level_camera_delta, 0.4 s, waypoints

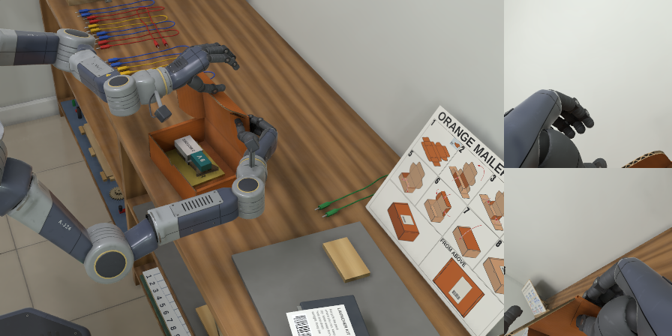R 19 920 1227, -53 0 85, 85 -1 53, 2, tips 13 36 124, 19 51 124, 2 54 123, -12 56 121, -27 57 109. L -23 822 1257, 74 52 42, -45 85 -26, 42, tips 16 -20 124, 21 -76 125, 4 -76 125, -12 -77 121, -28 -79 109. Base. Camera 1925, 3 65 76, 100 -4 0

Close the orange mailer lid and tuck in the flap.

R502500499499502501498t506532485i500484492m503486491r500497499l500498499 L494526497494499510506t498506501i500501500m500500500r500500500l500500500 B500500500
